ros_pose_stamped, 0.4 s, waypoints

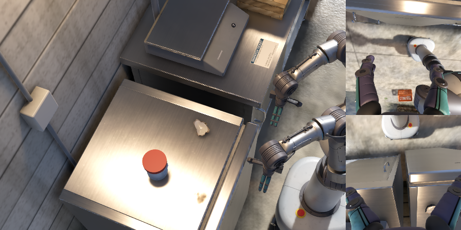R 275 13 126, 0 0 -100, 0 100 0, 83, tips 0 -73 79, 8 73 80, -8 73 80. L 232 295 206, 0 0 -100, 0 -100 0, 83, tips 0 50 96, 8 -49 97, -8 -49 97. Camera 183 857 1646, 25 -40 -88, -91 -40 -8
right_pose: {position: {x: 0.2754, y: 0.0130, z: 0.1256}, orientation: {x: -0.001, y: 1.000, z: 0.000, w: 0.000}}
right_gripper: {position: 0.0832}
right_thumb: {thumb_x: 0.0000, thumb_y: -0.0729, thumb_z: 0.0787}
right_index: {index_x: 0.0076, index_y: 0.0732, index_z: 0.0796}
right_middle: {middle_x: -0.0076, middle_y: 0.0732, middle_z: 0.0796}
left_pose: {position: {x: 0.2322, y: 0.2954, z: 0.2062}, orientation: {x: 1.000, y: 0.000, z: -0.001, w: 0.000}}
left_gripper: {position: 0.0832}
left_thumb: {thumb_x: 0.0000, thumb_y: 0.0500, thumb_z: 0.0960}
left_index: {index_x: 0.0076, index_y: -0.0494, index_z: 0.0967}
left_middle: {middle_x: -0.0076, middle_y: -0.0494, middle_z: 0.0967}

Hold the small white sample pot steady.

right_pose: {position: {x: 0.2822, y: 0.0123, z: 0.1270}, orientation: {x: 0.136, y: 0.991, z: 0.000, w: 0.000}}
right_thumb: {thumb_x: 0.0000, thumb_y: -0.0624, thumb_z: 0.0874}
right_index: {index_x: 0.0076, index_y: 0.0623, index_z: 0.0885}
right_middle: {middle_x: -0.0076, middle_y: 0.0623, middle_z: 0.0885}
left_pose: {position: {x: 0.2522, y: 0.2972, z: 0.1984}, orientation: {x: 0.999, y: 0.004, z: 0.040, w: -0.004}}
